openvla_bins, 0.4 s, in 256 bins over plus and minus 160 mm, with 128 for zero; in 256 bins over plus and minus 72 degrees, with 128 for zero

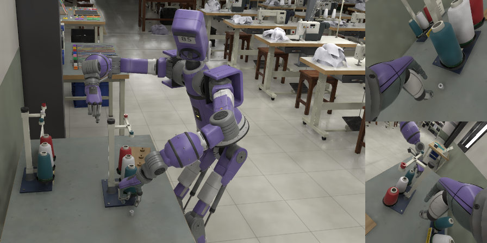R -368 -15 1856, -5 93 37, 24 37 -90, 16, tips 15 25 124, 16 68 126, 6 44 74, -10 40 66. L -203 310 1653, -6 93 37, 96 16 -24, 22, tips 15 -21 124, 15 -73 125, 6 -44 74, -10 -40 66. Base. Camera 985, 6 -93 -37

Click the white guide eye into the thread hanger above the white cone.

128 128 128 128 128 128 41 128 128 128 128 128 128 128 128 128 128 128 128 129 148 148 129 128 128 43 128 124 128 128 131 128 128 128 128 128 128 128 128 128 128
